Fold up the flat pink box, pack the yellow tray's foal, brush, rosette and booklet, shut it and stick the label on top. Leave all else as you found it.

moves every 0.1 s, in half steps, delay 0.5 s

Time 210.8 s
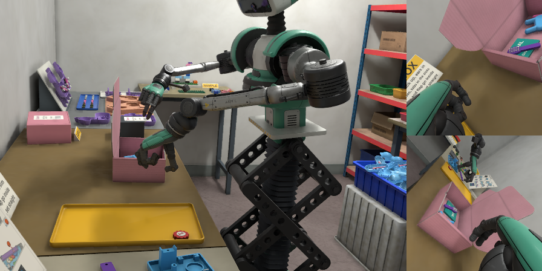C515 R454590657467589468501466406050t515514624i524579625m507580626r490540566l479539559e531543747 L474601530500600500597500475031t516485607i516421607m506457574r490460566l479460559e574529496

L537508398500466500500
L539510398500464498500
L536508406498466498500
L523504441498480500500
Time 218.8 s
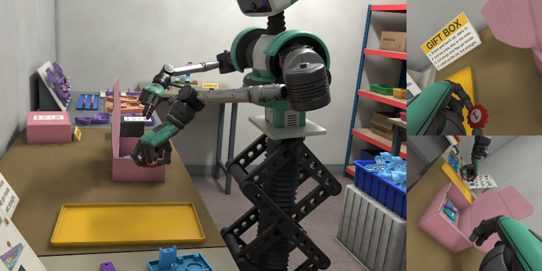C515 R453590657467589468501466406050t515514624i524579625m507580626r490540566l479539559e531543747 L469599537500600500591500542018t517476606i517431608m506455563r490457556l478458551e559534497

L467496600r500500502e415518566
L467496600500496500500r500500502l500500502e419518574
L465496600e426514580
L472518583500498502500
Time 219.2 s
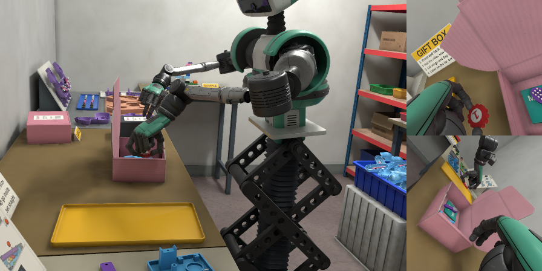C515 R453590657467589468501466406050t515514624i524579625m507580626r490540566l479539559e531543747 L463599556501600500590499544018t517476607i517432607m506455563r490457556l478458551e539539505

L482552553500498502500
L493584524
L500600506e503538520
L502588500i501504499r500500499l501500499
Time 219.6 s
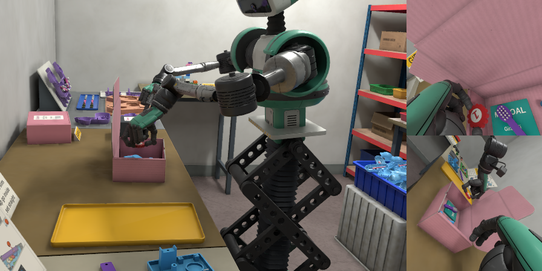C515 R453590657467589468501466406050t515514624i524579625m507580626r490540566l479539559e531543747 L454598580501600500588499547018t517476606i517432608m506456567r490458559l478459554e521543518

L502558498t500498499m500499499r500500498
L502530500t500497499i501505498m500499498l500500498
Lt499499500i500504499
L502502500i500503499m500501500l501500500
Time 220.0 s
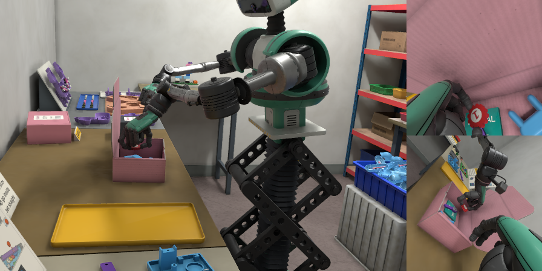C515 R453590657467589468501466406050t515514624i524579625m507580626r490540566l479539559e531543747 L450608592501600500587500548018t517476606i517432608m506456567r490458560l478459555e513549530

Lt500500499m500501502r500500501l501500501
Ll501500502
R498496500498506494500t500505500i500495500m500495500 L500500500t500499500i500501500m500499500l500500501
R496490500491516482500t500510500i500490500 L500502500t500499500i500500501m500499499r500500499l500500499
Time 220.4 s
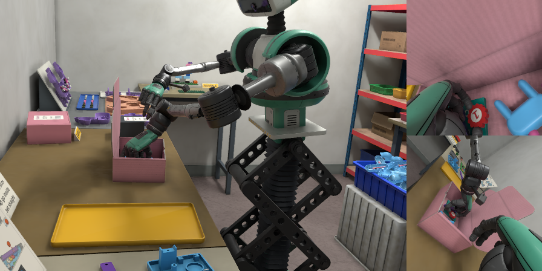C515 R453590657467589468501466406050t515514624i524579625m507580626r490540566l479539559e531543747 L450621592500600500588500548018t517476606i517432608m506456566r490458559l478459553e514554532

R494486502489522474500t500505500i500495500m500495500 L500504500t500501500i500499500
R492486502489526472500t500503500i500495500m500495500 L500506500i500498500m500500499l500500499
R492486502489526472500i500500501m500498500 Lt499503500i499497500
R492486502487524473500t500506499i500497500m500497499r500501499 L500502500t499503500i499496501
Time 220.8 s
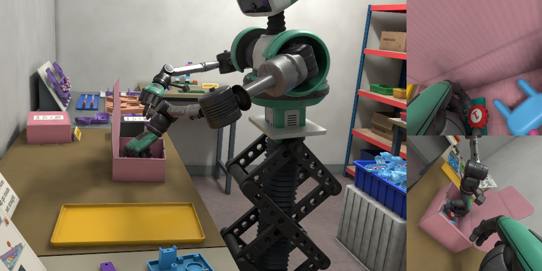C515 R453590657467589468501466406050t515514624i524579625m507580626r490540566l479539559e531543747 L450622592500600500588500548018t517477606i517432608m506456566r490458559l479459553e515554532

R492486502487526473500t500501500i500498500m500497500 L500500500t497506501i499491501m500501503r500500502l500500502
R492486502489526472500t500502499i500497499m500498499 L500498500t498506501i499491501m500501505r500501505l500500503
R492486502489526472500t501509499i499494499m500495499r500500498l500500498 L500474498t499504500i499492501m500500506r500500504l500500503
R492486502487524473500t500501500i500499500m500499500r500499500l501500500 L500434498i499495501m500500505r500499503l500500503
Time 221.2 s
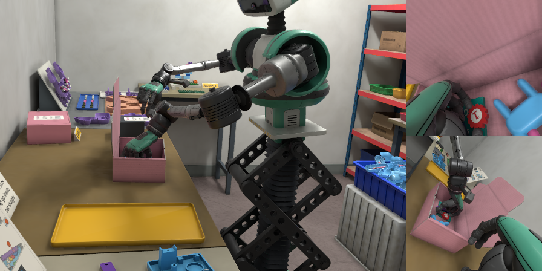C515 R453588657476591466482461410036t515521624i524572625m507573626r490540566l479539559e531541747 L450622592500600500588500548020t517478606i517431607m506455566r490458558l478459553e515554532

R494488502487524473500t500504500i500498500m500497500r500500499l500500499 L498404498t502499499i499500500m500500504r500500502e491458484
R494488502489526472500t499495501i501503501m500502501r500500501l500500501 L500394500i500503500r500500502e489452486
R494486502489526472500 L507402488504502500500t501499500l501500501e505458472
R494486504489526474500 L523416469512508501500t500499500r500501501e533466442
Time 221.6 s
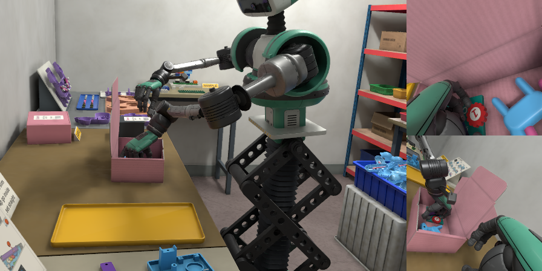C515 R452585658488591461458460419030t515524624i524569625m507570625r490541566l479539559e531538747 L450622593500600500588500548028t514483607i516424607m506457568r490459561l478460555e515554533

R494486502489526472500t500499500i500501500 L538436446520512505500r500501501
R496486500489524472500 L549454432528516507500r500501501l500501501
R496486502487524473500 L546468424532518507500
R494488504487526473500 L534472422532518507500
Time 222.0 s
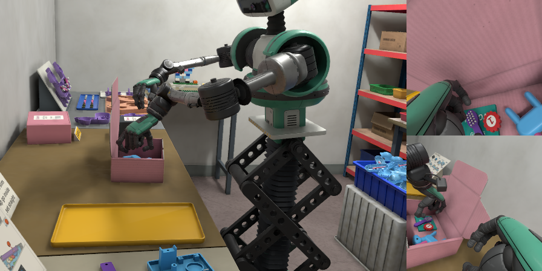C515 R450582658499589454436464432024t515528624i524567625m507567625r490540565l479539558e531536748 L450605592500600500588500548030t516483607i516422608m506457574r490459564l478460557e513547530

R494488504489526472500 L520472423532518507500
R494488504489526472500 L510472421532518507500l501500501
R494488504489526472500 L502472418532518508500
R494488502487524473500 L494470416532518508500
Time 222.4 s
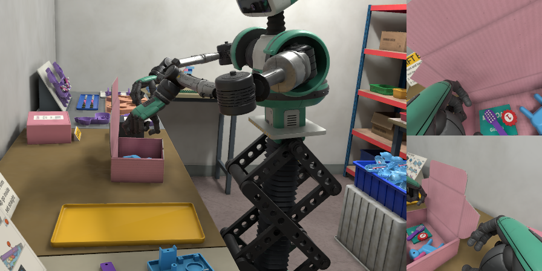C515 R449579658507584446418474448029t515525624i524569626m507569625r490540566l478539559e531533748 L457590583497599514591497541028t516483607i516423608m506456574r490460565l478460558e526542514

R496490502489520478500 L490470416532518508500
L488472416532518508500
L486472419532518508500
L486472419532518508500
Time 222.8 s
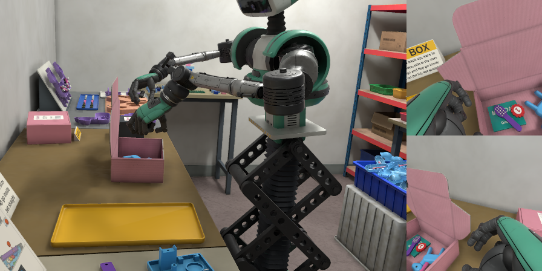C515 R448577659512578438408486464029t515525624i524569626m507569625r490540566l478539559e531531749 L462585570495594534596494529028t516482607i516423608m506456574r490460566l478461559e552536499

L491478436526514509500
L497488470
hold
hold
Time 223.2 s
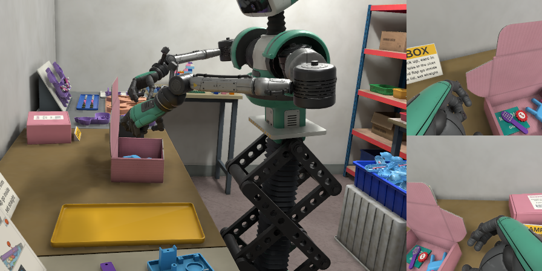C515 R448574659514570430402500480029t515525624i524569626m507569625r490540566l478539559e532529749 L461578551496582557599496513028t516482607i516423608m506456574r490460566l479461560e566531496

hold
hold
hold
hold
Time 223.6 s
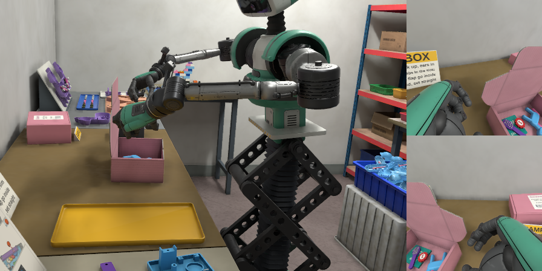C515 R447575659514570430402500480029t515525624i524569626m507569625r490540566l478539559e531529749 L459573538498571571600500503028t516482607i516423608m506456574r490460566l479461560e568532496

hold
Lt501501501i500499502m500500501
R500500500 Lt502505508i500493510m499499512
Lt502514515i503482516m498490532
Lt498523515i503476513m499462546
Lt498522508i505482505m501441536
Li506492500m502457516
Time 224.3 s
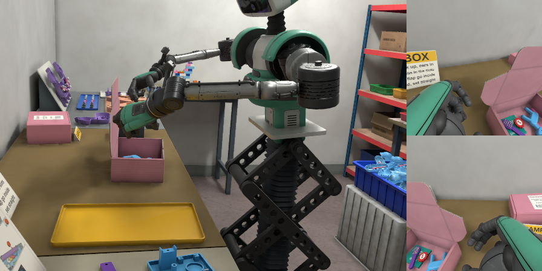C515 R448575659514570430402500480029t515525624i524569626m507569625r490540566l478539559e531529749 L459573539498571570600500503028t516482607i516423608m506456574r490460566l479461560e568532496

Lt499506499m502475501
Lm500490499
hold
R481496489 L478498507t500494501i500506501m500508500
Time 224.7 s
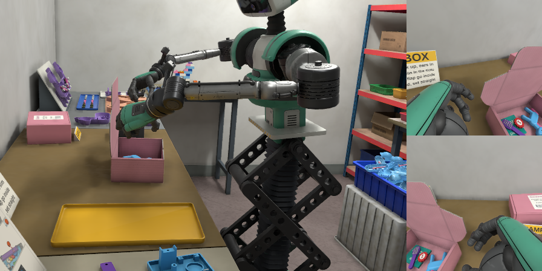C515 R447575659514570430402500480029t515525624i524569626m507569625r490540566l478539559e531529749 L459573539498571570600500503072t516502624i518398625m504433619r490460566l479461560e567532496

R446490468 L441490517t500488501i500511501m500512500e440514507
R416484454e427622445 L407486526500502500500t500485501i500510500m500512500e411518514
R405484448500502498500 L395484527t500488500m500511500
R428486455 L419488522t500489500i500506499m500512500
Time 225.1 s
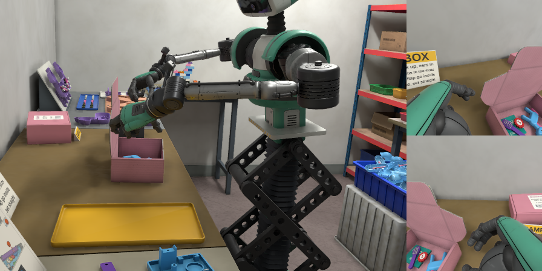C515 R447575659514570430402500480029t515525624i524569626m507569625r490540566l478539559e531529749 L459573539498571570600500503096t515511623i524396625m506395625r490460566l479461560e567532496

R467492476 L463492512t500488500i500510500m500512500
Lt500488500i500511500m500512500
Lt500490500i500511500m500512500
Lt500491500i500511500m500505500
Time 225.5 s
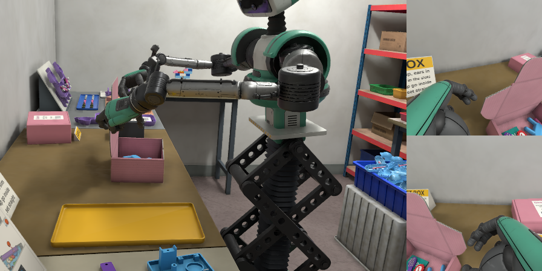C515 R435572652514570430402500480029t515525624i524569626m507569625r490540566l478539559e523546743 L446571543499571571600500502075t515498625i523408626m506408625r490460566l479461560e557534498

Lt500498500i500505500m500505500
L498502498t500497500i500506500
R500500500 L498502498i500502499m500502499
R500500502 L498500498t500491498i500506499m500504499r500500499l500500498
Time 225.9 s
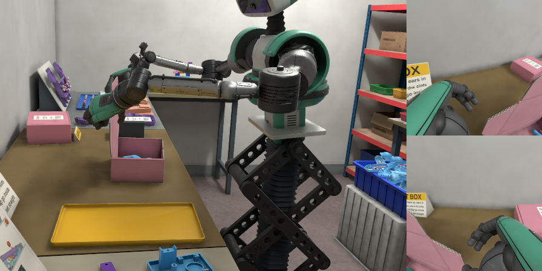C515 R429571648514570430402501480029t515525624i524569626m507569625r490540566l478539559e514553735 L438569545499571571600500502047t515484625i523419626m506424625r490460566l479461560e546536501

Lt500498500i500502500m500501500r500500501l500501500
Lt500495499i500503500m500503500r500500499l500500499
Lt500503501i500499501m500498501r500500501l500500501
R502502496 L500500502i500499500
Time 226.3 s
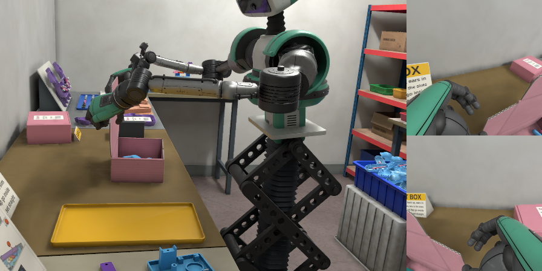C515 R428571648514570430402500481029t515525624i524569626m507569625r490540566l478539559e514553735 L438570545499571571600500502034t515478625i523428626m506430625r490460566l479461560e547536501

R503510484 L501510514m500498500
R505518472 L499522528t500501500
R504522464 L498528536
R504524464502500502500 L496526536
R504524464 L498526536
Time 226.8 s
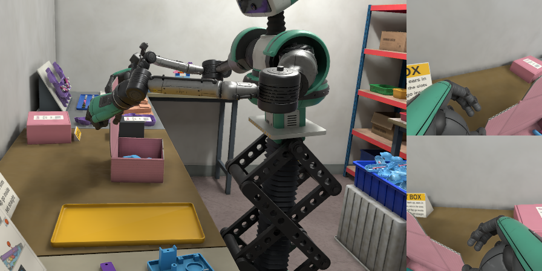C515 R428571648514570430402500481029t515525624i524569626m507569625r490540566l478539559e514553735 L438570545499571571600500502026t515473624i523432625m506432625r490460566l479461559e546536501

R504522466 L498524534
R503512478 L499516520
R502504492
hold
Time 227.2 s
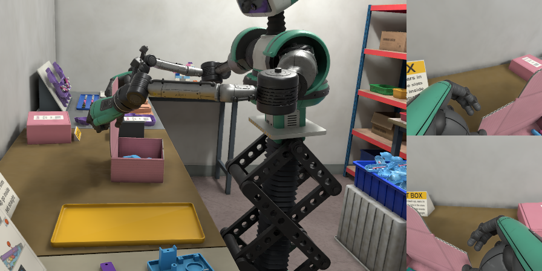C515 R429575643514570430402500481029t515525624i524569626m507569625r490540566l478539559e513556733 L437573549499571571600500502030t515476625i523431625m506431625r490460567l479461560e545537502

hold
hold
hold
L502498500
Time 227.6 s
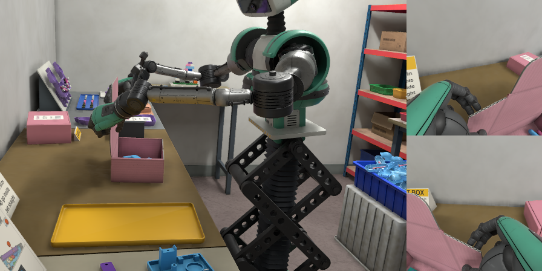C515 R430579636514571431402500481029t515525624i524569626m507569625r490540566l478539559e511559730 L436578556499571571600500502030t515476624i523431625m506431625r490460567l479461560e543539503

R502498502 L502496502
hold
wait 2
Rt500505500i500494500m500495500 Lt500495500i500504500m500505500
hold
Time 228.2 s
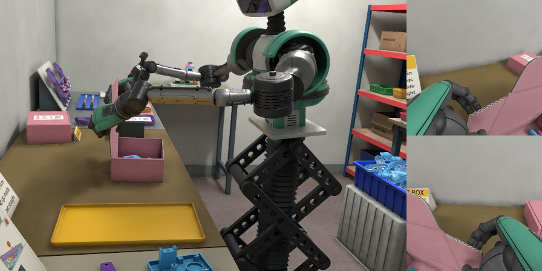C515 R430579636514571431402500481029t515525624i524569626m507569625r490540566l478539559e511559730 L437578556499571571600500502030t515476624i523431625m506431625r490460567l479461560e544539503

Ri500493500m500495500 Lt500495500i500505500m500505500
Rt500504500i500494500m500495500 Lt500495500i500505500m500505500
Ri500494500m500495500 Lt500496500i500505500m500505500
Rt500503500i500493499m500494499 Lt500495500i500505500m500505500
Rt500504500i500493499m500494499 Lt500495500i500505500m500505500
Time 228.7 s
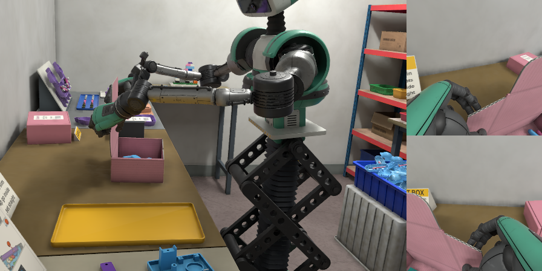C515 R430579636514571431402500481024t515527624i524566626m507567625r490540566l478539559e511559730 L437578556499571571600500502026t515473624i523433625m506433625r490460567l479461560e544539503

Rt500504500i500494500m500495500 Lt500495500i500505500m500505500
Rt500504500i500496500m500496500 Lt500495500i500505500m500505500
Rt500504500m500496500 Lt500495500i500505500m500505500
Rt500504499i499497499m500498499 Lt500495500i500505500m500505500
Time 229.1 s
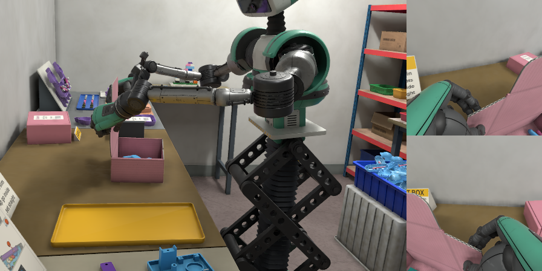C515 R430579636514571431402500481012t515532624i524558626m507560625r490540566l478539559e511559730 L437578556499571571600500502014t515468625i523439625m506440625r490460567l479461560e544539503

Rt501516494i497491496m499494496r500500498l500500498 Lt500494498i499503499m500502499r500500499
Rt503526489i496486494m499490494r500500497l501500497 Lt502482492i498508496m499507495r500500497l500500498
Rt504528487i495484493m499489494r500500497 Lt503471485i497513493m499512492l501500497
Ri495483493r500500497l501501498 Lt504470485i497514493m499513492r500500497
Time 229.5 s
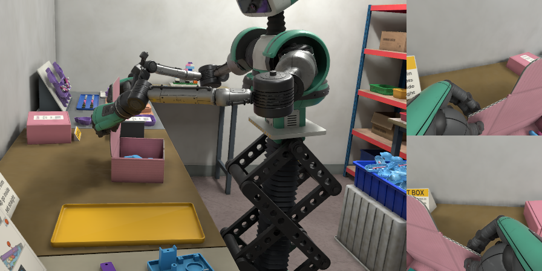C515 R430579636514571431402500481003t515535624i524552626m507554625r490540566l478539559e511559730 L437578556499571571600500502002t515462625i524445626m506446625r490460567l479461560e544539503

Rt503528487r500500497l501501498 Li496514493m499514492r500500497l501499497
Rr500500497l500500498 Li496514494r500500497
Rm497489494r500500497l500500498 Lr500500497l500500498
Lr500500497l500500498
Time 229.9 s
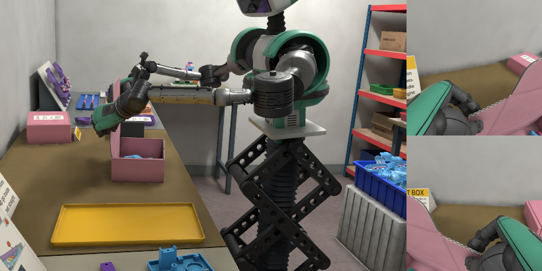C515 R430579636514571431402500481000t515538624i524551625m506551623r490540564l479539557e511559730 L437578556499571571600500502000t515460625i524446626m506447625r490460565l479461559e544539503

R502500502500508500500i498483492r500501498l500501498 L502498498500490500500
R508500502500524500500 L508500498500476500500r500499497l500499498
R512500501500534500500 L512500499500464498500
R512500501500538500500i497485492r499501498l500501499 L512500501500460498500
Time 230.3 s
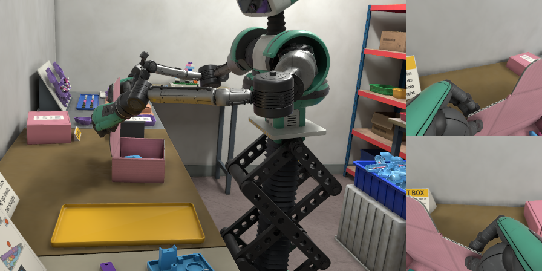C515 R430579636514571431402500481000t515538624i521551626m508550623r490540560l479540554e511559730 L437578556499571571600500502000t515459624i523447625m506447625r490460561l479460555e544539503

R510500500500540500500 L512500501500460500500t503471486r499499499l500499499
R510500498500540500500i496486493r499501499l500501499 L510500504500462500500
R510498498500538500500t504528486i494488495m496488493r500502499 L510500504500462500500
R512498495500536500500 L510500506500464500500t505472486m499516491r500498499l500500499e508500498
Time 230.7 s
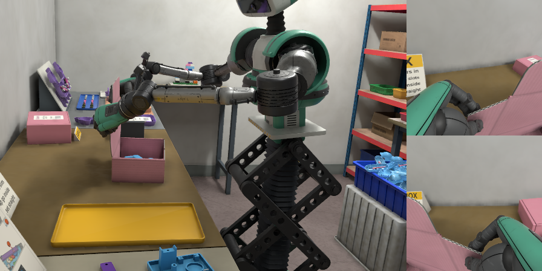C515 R431579636506571429400500492000t515538624i522550626m508550623r491541558l479541552e513559731 L437578556491571570599500513000t515459624i523447625m506447625r490460558l479459553e546538502

R514500495500534500500t505527487i495487494m496485492 L512500507500466498500
R516500495500532500500i497485493m496485491 L512500507500468498500
R516500493500530500500 L512500507500468500500
R516502493500532498500e491524468 L512500507500466500500
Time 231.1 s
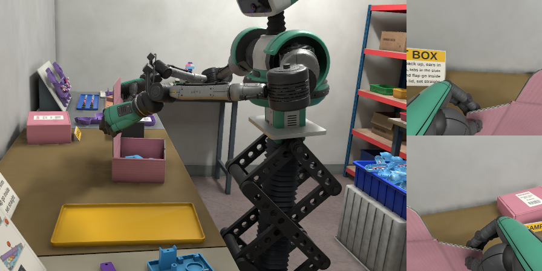C515 R432579637486571431402500520000t515539624i525549625m509552624r490542556l478542551e516562731 L439578556472571565592500540000t514459624i523448625m506446625r490459557l478458552e551534499

R516502493500532498500 L512500509500468500500t507472486i497512494m501519489
R516502491500530500500 L513502511500470500500
R517504487500528500500 L513502515502470498500
R517504485500528498500 L513502515502470498500
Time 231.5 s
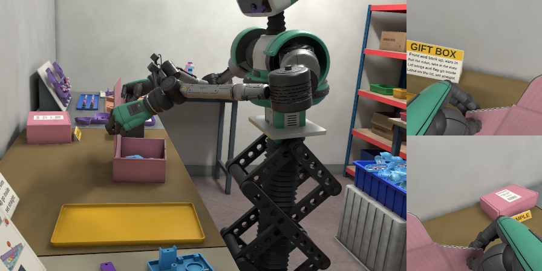C515 R434578636469571436410499543000t513539623i521550625m506553625r490543556l478542551e516568727 L441578557457571556579500561000t513459624i523449625m504445626r490457556l478458551e552535499

R517504485500528498500 L513502517500472498500t508473487
R517504485500528498500 L513502517500472500500
R521506479500528498500 L515502525500472500500
R529508469500526498500 L522504535500474498500
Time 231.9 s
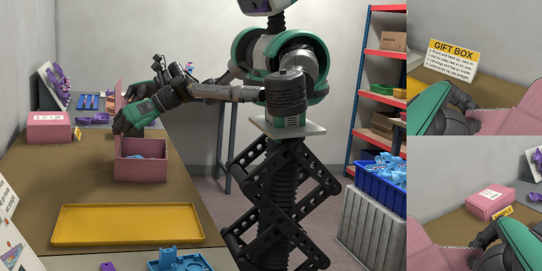C515 R437578636456570445422499562000t512540623i522550625m505554625r490543556l478542551e514573720 L443578558445571545563501577000t512458623i522448625m505444626r490457556l478458551e550538500

R534510458500520498500e483518437 L524506545502478498500
R534514452502516498500e485514441 L522510551502484498500e449520532
R524514461502510498500 L516510543500490498500i498516493m500515491
R513510475i497482492m500489494 L507506526500496498500
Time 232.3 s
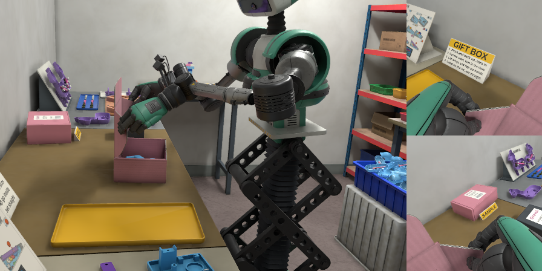C515 R440578634445570455436500577000t513540623i522550625m505553625r490543556l478542551e512578710 L446578560437570532546500589000t513458623i522447625m505444626r490457556l478458551e544541503

hold
Rt501527488i496480491 Lt501472486
R500506490500496498500m497487492
R500506490t499527487i495481491
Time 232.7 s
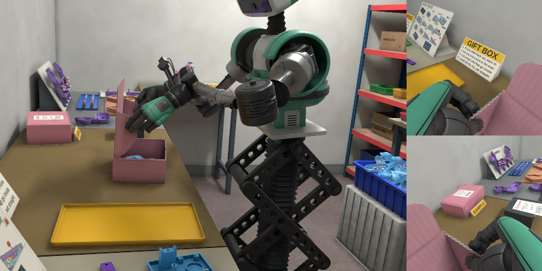C515 R446579627438570464449500586000t516539624i522553626m505550623r490543556l478542551e509582698 L451579568432570522531500595000t516459624i522445626m505448624r490457556l478458551e535546508

Rt499528487i494484493m497489493
R509510488t498524490i495487495m498492496 L506508510t499476489i499515494m498512493
R525520483t497521491m498493496 L521518511t498480491i499513495m498511494
R539534482500498498500t497518493i498487495m499494497 L535530510502508498500t499482493i499512496m499510495
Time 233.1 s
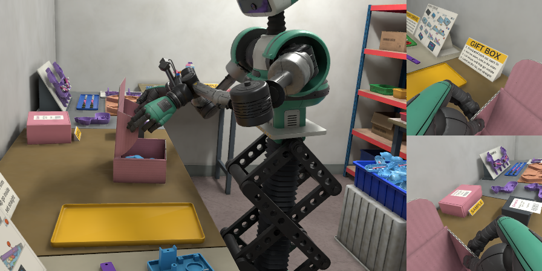C515 R447580627438570466451499587000t519538624i525553626m508550624r490543556l478542551e509583695 L451579569432570520529501596000t518459624i522444626m507447625r490457556l478458551e533547511

R541544484500506496500t496515494i497487495m501497498 L539540510502514496500t498483493i498511496m501507496
R539552486500514496500t495513495e552540466 L537550510502522496500t497484494
R535562488502520494500t495513495i496488496e581556444 L532558508502528494500t497485494i497511496m500506496
R530568493502526494500t495513495m500499499e589552438 L528562505504532494500i497511496
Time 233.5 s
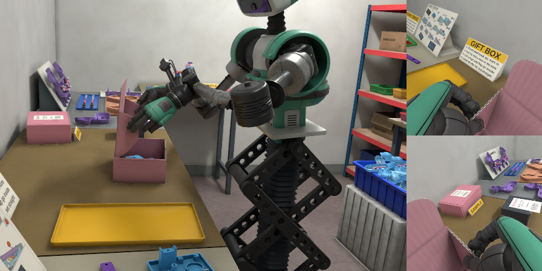C515 R448580626437570466452499588000t518539624i524554627m505550623r490543556l478542551e509583695 L452580569431570520529501596000t517459624i524444626m505448624r490457556l478458551e533547511

R524568499502528494500m501500500e577538444 L522562499504532494500t499485494m499507496
R516556501502522494500t496512495e556522457 L516550499502528494500m499507497
R506536500502512494500t496511496i496488496m500498500e529510477 L510530502t501483494m499506497
R500518498502502496500
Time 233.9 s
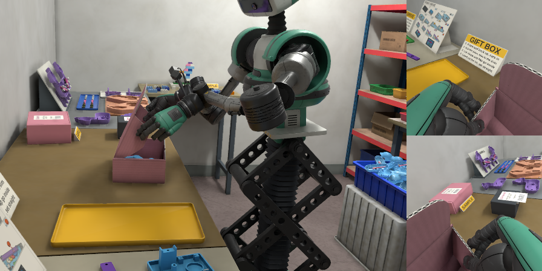C515 R456587626433569472461500592000t518538624i527555627m505549623r490543556l478542551e515588692 L460587569432569525536502593001t516461624i526443626m507447625r490457556l478458551e539548507

R498514496m499496498 L502506504m499505498
Lt501482495
Rm500497499 Lt501490498i498508498m499503499
Ri497491496 Lt500499500i500501500m500500499
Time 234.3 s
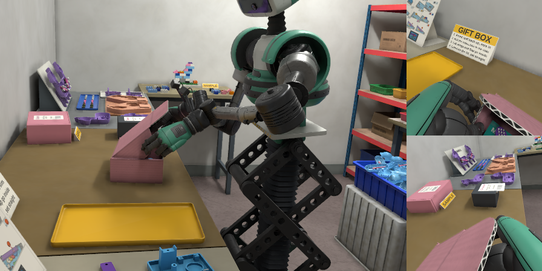C515 R461597627430569485479500598000t517539624i525553626m507551624r490543556l478542551e531596681 L464597569438570536551502586006t515464625i526441627m507447625r490457556l478458551e548548503

Lt500500499i500499500m501499500
Lt500501499i499499499m501498499
Lt500502500i499499500m500498500
Lt500503500i500499499m500497500
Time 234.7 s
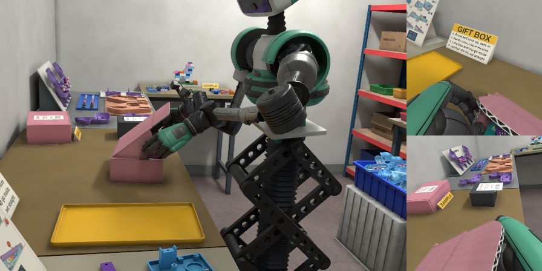C515 R461597627429569486480500598000t516538624i525552626m506550623r490543556l478542551e532596680 L464598569438570536551502586006t515464625i526440627m507447625r490457556l478458551e549548503

Lt500508500i499496499m500490501r500501502l500501501
Lt500512500i498492499m500486501r500502506l501502506
Lt500516500i498490499m500482501r500501504l500501504
L499496488500504500500t500517500i498487498m499482500r500503504l500501503
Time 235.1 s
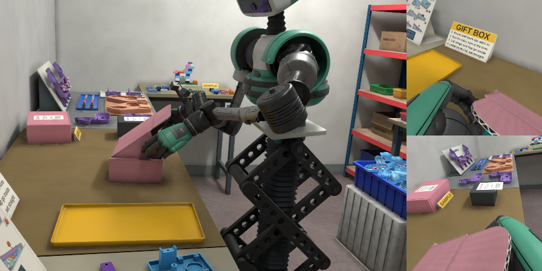C515 R461598627430570486480500598000t515537624i524550626m506550624r490543556l478542551e532597680 L464598569440570537553500585010t515465625i526436627m507445624r490457556l478458551e550547503

Ri498495498m500499499 L502488456500510500500t500518500i499483499m499486500r500502504l500500502
L503482432500520500500t500516500i500483500m499485500
L497480426502530498500t501514500i500487500m500482500l501500502
Rt499514495 L487480437502536496500t501513499i500484499m500481499r500500502
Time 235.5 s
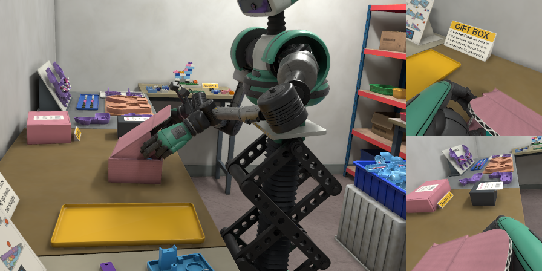C515 R461598627430570486480500598000t515536624i524550625m506550624r490543556l478542551e532596680 L464598569440571538553500585030t515476625i525429626m507433625r490459560l478460554e550547502

L478474459506536490500t500510499i500487499m500485500r500499502l501500502
L471470479507532482500t500509498m500492500
L466464496509530478500
L464464504511530477500
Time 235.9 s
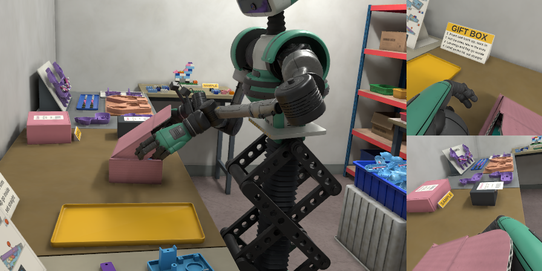C515 R461598627430570485480501598000t514536624i524549625m506550624r490543556l478542551e532596680 L465595560445571544562500579072t515497625i524409625m506412626r490461564l478460557e559541499

L464464508511530475500l500501501
L465468512509530476500
L465472522509530474500e432494511
L464482536509528472500
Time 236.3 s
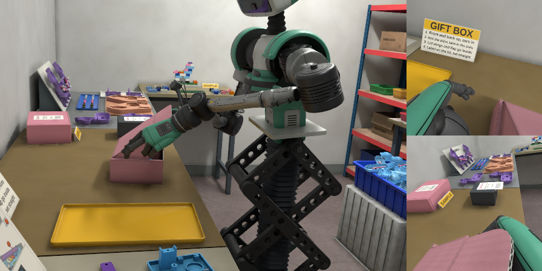C515 R461598627430570485480500598000t514536624i524549625m506550624r490543556l478542551e532596680 L461590553464573558578490561096t515510623i524394624m506394626r490460566l479460559e568533496

L462490552507526472500
L463500568505526470500
L462508582503524470500
L462516592501524470500
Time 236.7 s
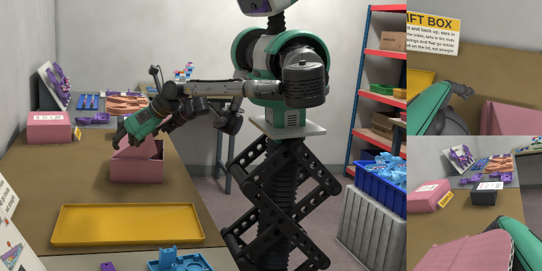C515 R461598627430570485480500598000t514536624i524549625m506550624r490543556l478542551e532596680 L454583555491572568586472542096t515512623i524394624m506394626r490460566l479461560e559532497

L461520598501524470500e390506583
L461522600501522470500
L459522600499522470500
L466520586499518474500
